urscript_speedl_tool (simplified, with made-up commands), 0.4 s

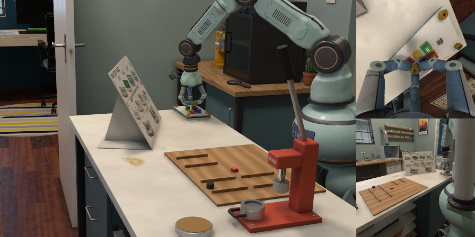R 72 531 2195, 7 99 12, 79 -13 59, 18, tips 0 -18 133, 15 7 132, -15 8 133. Base. Camera 590, 1 26 96, 100 -2 0

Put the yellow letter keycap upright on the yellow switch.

speedl(in_tool([0.035, 0.002, 0.033, 0.00, 0.01, 1.08]), a=5)
rq_move(250)
set_thumb([0.000, 0.000, 0.000])
set_index([0.000, 0.000, 0.000])
set_middle([0.000, 0.000, 0.000])
set_base([0.000, 0.000, 0.000])
